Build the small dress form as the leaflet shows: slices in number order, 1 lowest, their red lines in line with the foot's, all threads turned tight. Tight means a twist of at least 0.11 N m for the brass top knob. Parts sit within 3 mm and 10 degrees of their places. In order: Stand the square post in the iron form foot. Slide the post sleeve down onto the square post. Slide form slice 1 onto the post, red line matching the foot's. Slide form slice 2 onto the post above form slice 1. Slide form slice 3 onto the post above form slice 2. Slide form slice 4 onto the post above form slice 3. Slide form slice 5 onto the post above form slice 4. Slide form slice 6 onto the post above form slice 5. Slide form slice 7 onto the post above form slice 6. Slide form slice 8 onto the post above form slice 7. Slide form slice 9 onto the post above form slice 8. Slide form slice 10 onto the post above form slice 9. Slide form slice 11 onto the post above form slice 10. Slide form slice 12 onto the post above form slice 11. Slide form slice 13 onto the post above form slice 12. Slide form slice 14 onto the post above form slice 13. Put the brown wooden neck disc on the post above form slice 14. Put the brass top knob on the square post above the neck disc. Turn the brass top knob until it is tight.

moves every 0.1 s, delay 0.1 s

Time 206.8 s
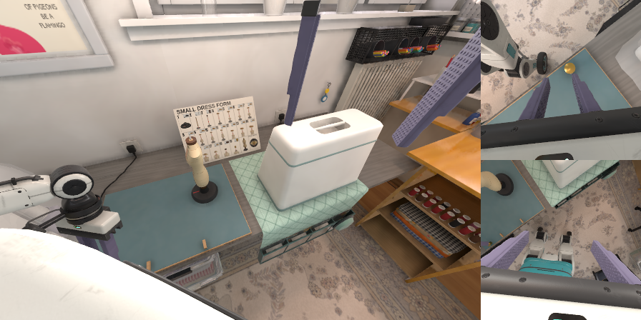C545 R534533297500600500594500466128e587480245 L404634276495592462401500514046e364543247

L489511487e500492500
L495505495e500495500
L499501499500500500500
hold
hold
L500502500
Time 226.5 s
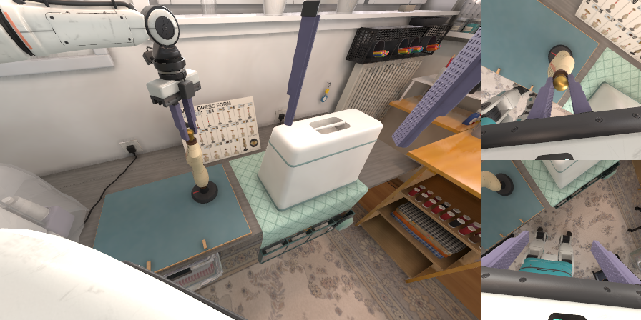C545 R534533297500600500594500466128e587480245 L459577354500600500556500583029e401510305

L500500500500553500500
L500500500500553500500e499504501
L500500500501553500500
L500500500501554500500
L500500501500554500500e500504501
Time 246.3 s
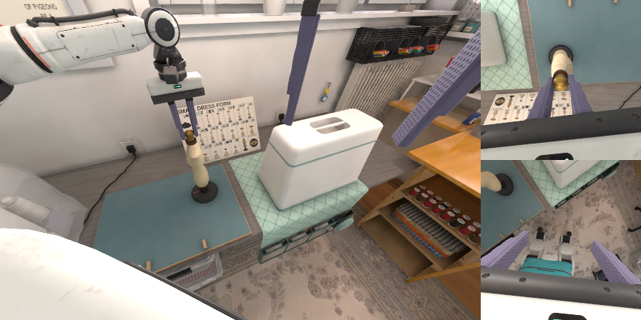C545 R534533297500600500594500466128e587480245 L459578354500600500403500474029e400519308

L500500500500551500500
L500500500500539500500e499500499
L500500500500527500500
L500500500500522500500
L500500500500519500500
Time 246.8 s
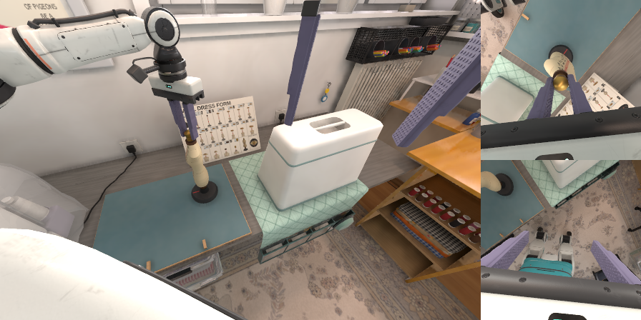C545 R534533297500600500594500466128e587480245 L459578354500600500412500547029e400519308

L500500500500512500500
hold
hold
L500500500500501500517
hold
hold
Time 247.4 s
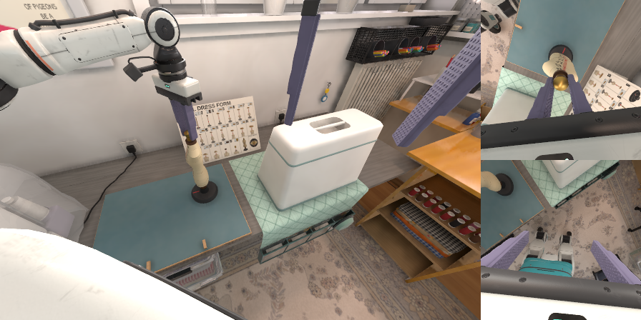C545 R534533297500600500594500466128e587480245 L459578354500600500419500559029e400520308

hold
hold
hold
hold
hold
L500494500
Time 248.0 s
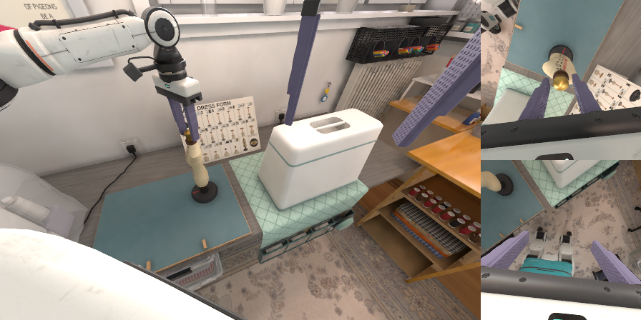C545 R534533297500600500594500466128e587480245 L459578354500600500420500560046e400520308

L500486498500499500500
L499478492500497500500
L497475483500493500500
L494479466500485500500e483494486
L492486451500479500500e476496480
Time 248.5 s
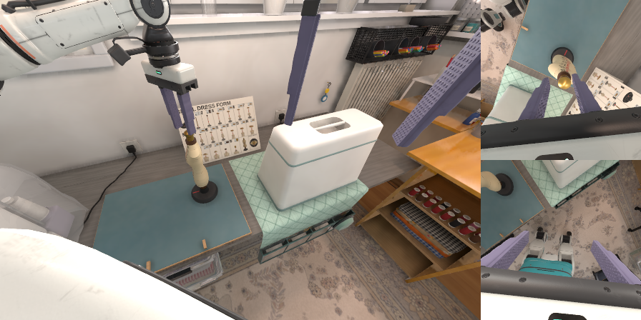C545 R534533297500600500594500466128e586480245 L458568348500600500415500552046e399517306

L492490449499479500500e477500481
L493493455499481500500e481502484
L495496468499487500500
L497497481499492500500
L499499491
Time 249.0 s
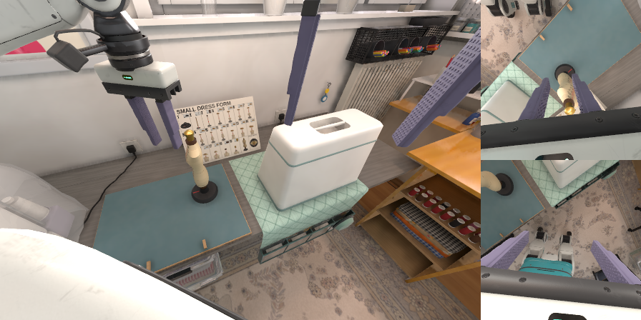C545 R534533297500600500594500466128e587480245 L454563325500600501402500521046e387517297

hold
L500500500499500500500
hold
hold
hold
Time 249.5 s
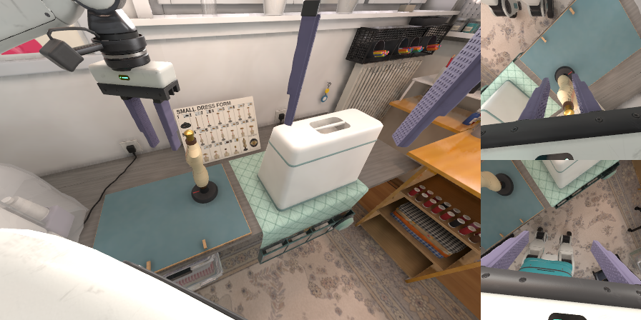C545 R534533297500600500594500466128e587480245 L454563324500600500402500520046e387517297

hold
hold
hold
hold
hold
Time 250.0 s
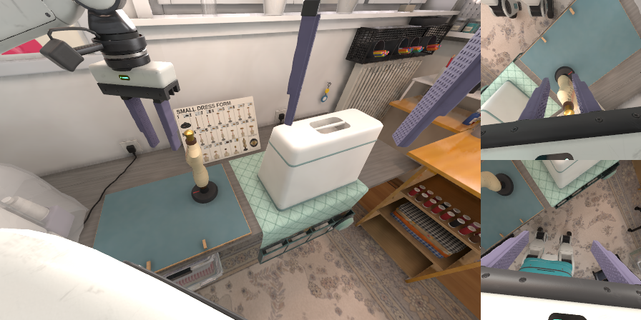C545 R534533297500600500594500466128e587480245 L454563324500600500402500520046e387517297

hold
hold
hold
hold
hold
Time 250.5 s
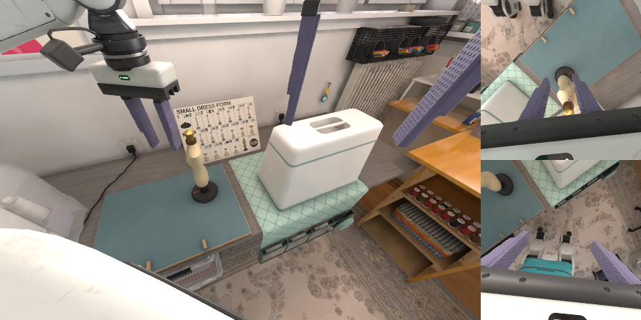C545 R534533297500600500594500466128e587480245 L454563324500600500402500520046e387517297

done
